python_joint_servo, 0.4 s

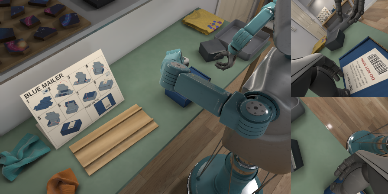R joints 92 63 -112 142 53 -75 -93, 372 -252 922, 79 -1 -62, -62 1 -79, 18, tips 15 31 124, 21 63 125, 4 64 126. L joints 92 -1 -119 64 -60 27 145, 497 -108 861, 5 0 -100, -12 99 -1, 32, tips 14 -23 125, 21 -71 126, 4 -69 125. Torso joints 323. Base. Camera 36 785 1856, 39 -50 -77, -78 -63 1
right.servo_j([1.614, 1.104, -1.946, 2.481, 0.929, -1.307, -1.628])
right.gripper.move(0.018)
right.move_thumb(0.015, 0.031, 0.124)
right.move_index(0.021, 0.063, 0.125)
right.move_middle(0.004, 0.064, 0.126)
left.servo_j([1.602, -0.021, -2.081, 1.125, -1.055, 0.465, 2.529])
left.gripper.move(0.032)
left.move_thumb(0.014, -0.023, 0.125)
left.move_index(0.021, -0.071, 0.126)
left.move_middle(0.004, -0.069, 0.125)
torso.move(0.323)
base.move(0.000, 0.000, 0.000)

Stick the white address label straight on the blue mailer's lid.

right.servo_j([1.615, 1.106, -1.946, 2.477, 0.932, -1.303, -1.635])
right.move_thumb(0.016, 0.031, 0.124)
left.servo_j([1.604, -0.035, -2.101, 1.127, -1.063, 0.454, 2.550])
left.gripper.move(0.031)
left.move_thumb(0.016, -0.026, 0.124)
left.move_index(0.021, -0.075, 0.126)
left.move_middle(0.004, -0.069, 0.126)
